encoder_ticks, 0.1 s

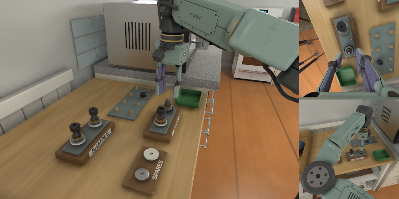R joints -54 110 77 101 68 99 -122, 700 0 107, 0 0 -100, 95 -32 0, 39. Torso joints 599. Camera 620 544 369, 22 -85 -48, -97 -26 1
1431,3295,2920,3199,2824,3170,657,39,599

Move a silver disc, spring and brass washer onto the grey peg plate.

1430,3287,2930,3207,2833,3161,654,39,599
